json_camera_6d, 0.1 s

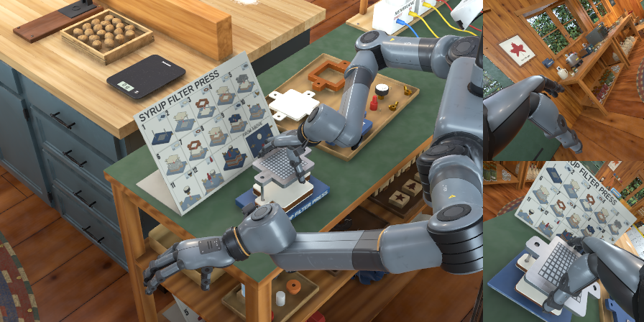R 116 19 1782, 2 77 64, -71 -44 55, 96, tips 21 -13 122, 31 124 113, 6 120 117, -19 120 115. L -124 232 1312, -42 75 51, 89 22 40, 96, tips 17 13 122, 29 -106 123, 6 -107 125, -18 -107 121. Base. Camera 1294, -3 -76 -65
{"right": {"position": [0.116, 0.019, 1.782], "rotation": [-0.703, 0.460, -0.542, -0.711, -0.438, 0.550], "gripper": 0.096, "thumb": [0.021, -0.013, 0.122], "index": [0.031, 0.124, 0.113], "middle": [0.006, 0.120, 0.117], "ring": [-0.019, 0.120, 0.115]}, "left": {"position": [-0.124, 0.232, 1.312], "rotation": [-0.186, -0.624, 0.759, 0.889, 0.222, 0.401], "gripper": 0.096, "thumb": [0.017, 0.013, 0.122], "index": [0.029, -0.106, 0.123], "middle": [0.006, -0.107, 0.125], "ring": [-0.018, -0.107, 0.121]}, "base": [0.000, 0.000, 0.000]}

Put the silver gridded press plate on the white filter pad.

{"right": {"position": [0.116, 0.029, 1.790], "rotation": [-0.703, 0.458, -0.544, -0.711, -0.431, 0.556], "gripper": 0.096, "thumb": [0.017, 0.022, 0.127], "index": [0.030, 0.109, 0.120], "middle": [0.007, 0.102, 0.121], "ring": [-0.018, 0.105, 0.120]}, "left": {"position": [-0.123, 0.232, 1.312], "rotation": [-0.186, -0.624, 0.759, 0.889, 0.222, 0.400], "gripper": 0.096, "thumb": [0.017, 0.013, 0.122], "index": [0.029, -0.106, 0.124], "middle": [0.006, -0.107, 0.125], "ring": [-0.018, -0.107, 0.121]}, "base": [0.000, 0.000, 0.000]}
